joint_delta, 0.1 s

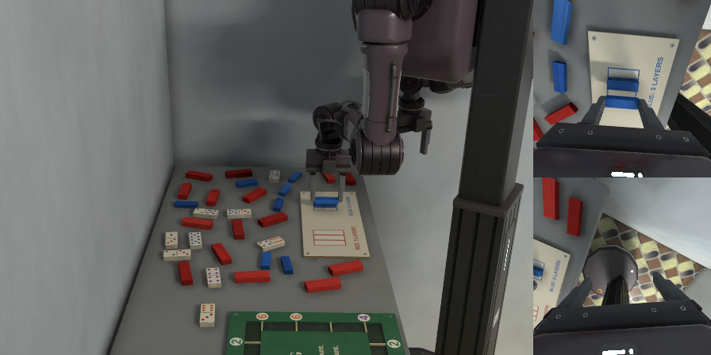R joints -58 -8 9 134 -14 -75 32, 166 -244 106, 0 0 -100, -49 -87 0, 110. L joints -4 5 -57 92 45 -89 131, 284 -8 45, -3 6 -100, -87 -50 0, 59. Torso joints 859. Base. Camera -407 1426 813, 47 -78 -41, -85 -52 0

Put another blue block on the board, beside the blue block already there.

L499500501501499500498490 B500500500
